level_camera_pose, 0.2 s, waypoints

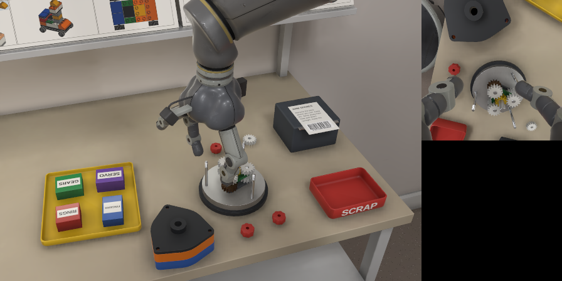R 2 564 671, -3 100 3, -58 -4 81, 68, tips 0 -50 176, 30 125 157, 0 42 178, -30 124 157. Base. Camera 1514, 0 61 79, 100 0 0
R501641418497600503442496581068t500500500i500500500m500500500r500500500 B500500500

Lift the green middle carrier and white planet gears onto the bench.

R504642423498600504475496597063t500503499i500501500m500499500r500501500
